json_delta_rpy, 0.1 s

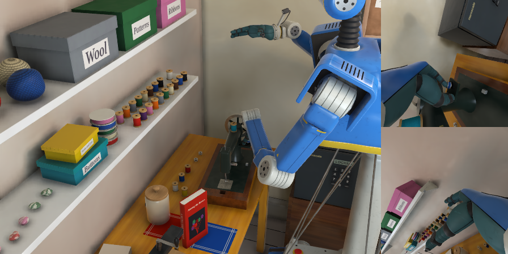R 419 -244 1279, 32 94 7, 94 -31 -12, 96, tips 15 -12 123, 21 106 124, 4 106 125. L 393 -197 815, 43 -17 -89, 34 94 -1, 14, tips 16 -26 125, 15 -67 125, 6 -44 74. Camera 141 1364 1761, 27 -83 -49, -96 -29 -3

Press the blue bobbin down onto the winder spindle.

{"left": {"position": {"x": 0.2, "y": 0.2, "z": -3.0}}}
